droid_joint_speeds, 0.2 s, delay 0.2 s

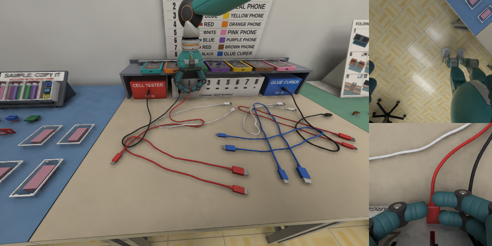R joints 71 73 -81 83 94 -70 -25, 474 -410 40, -3 0 -100, 66 75 -2, 7, tips 0 -11 129, 12 10 131, -12 16 130. L joints -3 145 30 86 -36 101 -69, 345 331 490, 0 0 -100, 0 -100 0, 126, tips 0 75 145, 12 -74 147, -12 -74 147. Torso joints 487. Base. Head -46 39. Camera 167 -61 255, 54 -56 -63, -72 -70 0

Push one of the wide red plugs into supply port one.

[0.22, 0.16, -0.16, 0.23, 0.09, 0.01, 0.10, 0.84, 0.000, -0.021, 0.007, 0.000, 0.020, 0.005, 0.000, 0.015, 0.005, 0.09, -0.03, 0.00, 0.01, -0.01, 0.04, 0.03, 0.00, 0.000, 0.000, 0.000, 0.000, 0.000, 0.000, 0.000, 0.000, 0.000, -0.009, 0.000, 0.000, 0.00, 0.00, 0.00]
